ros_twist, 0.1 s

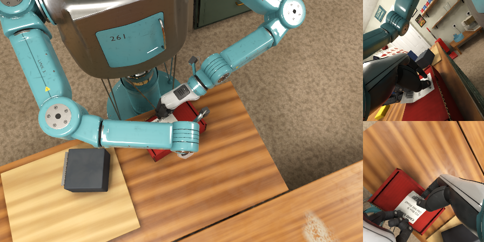R 427 18 79, -75 -14 -65, 64 11 -76, 0, tips 16 40 124, 17 52 125, 6 45 64. L 352 10 77, 9 -42 -90, -19 88 -43, 0, tips 15 -37 124, 16 -60 125, 6 -43 75. Base. Camera 705 -64 930, -34 13 -93, 37 93 -1

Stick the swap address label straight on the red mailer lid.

right_twist: {linear: {x: 0.007, y: -0.001, z: 0.007}, angular: {x: 0.00, y: 0.00, z: 0.00}}
right_gripper: {position: 0.000}
right_thumb: {thumb_x: -0.002, thumb_y: -0.013, thumb_z: 0.000}
right_index: {index_x: -0.002, index_y: 0.014, index_z: 0.003}
right_middle: {middle_x: 0.000, middle_y: 0.000, middle_z: 0.000}
left_twist: {linear: {x: 0.000, y: 0.000, z: 0.000}, angular: {x: 0.00, y: 0.00, z: 0.00}}
left_gripper: {position: 0.011}
left_thumb: {thumb_x: 0.000, thumb_y: 0.000, thumb_z: 0.000}
left_index: {index_x: 0.000, index_y: 0.000, index_z: 0.000}
left_middle: {middle_x: 0.000, middle_y: 0.000, middle_z: 0.000}
cmd_vel: {linear: {x: 0.000, y: 0.000}, angular: {z: 0.00}}
